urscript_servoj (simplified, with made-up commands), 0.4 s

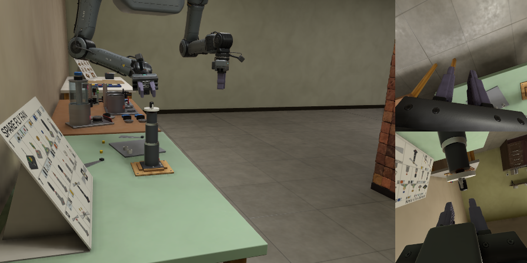R joints -7 17 -46 97 57 -17 -164, 480 -185 283, 93 -22 -29, 24 97 5, 31. L joints -29 3 -2 129 9 -101 -139, 264 256 274, -1 0 -100, 74 -67 0, 27. Torso joints 675. Base. Camera 1653 -607 438, -86 46 -23, 47 88 3
right: servoj([-0.1210, 0.3004, -0.8094, 1.6898, 0.9942, -0.3043, -2.8664])
right: rq_move(172)
left: servoj([-0.5011, 0.0523, -0.0288, 2.2599, 0.1650, -1.7653, -2.4224])
left: rq_move(183)
set_torso([0.675])
set_base([0.000, 0.000, 0.0000])

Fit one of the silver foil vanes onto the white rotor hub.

right: servoj([-0.1832, 0.1866, -0.6670, 1.8397, 1.1367, -0.6248, -2.8951])
left: servoj([-0.5007, 0.0529, -0.0294, 2.2594, 0.1648, -1.7648, -2.4214])
set_base([0.000, 0.000, -0.0002])
